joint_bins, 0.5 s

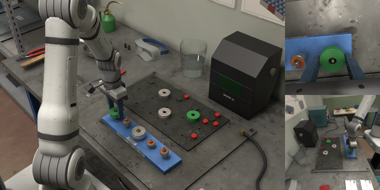R joints -29 22 126 -1 32 36, 423 201 969, 1 0 -100, 12 99 0, 49. Torso joints 559. Base. Camera -208 -612 1823, 55 57 -61, 69 -72 -5

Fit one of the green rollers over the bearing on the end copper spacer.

128 132 128 128 124 128 82 128 128 128 128
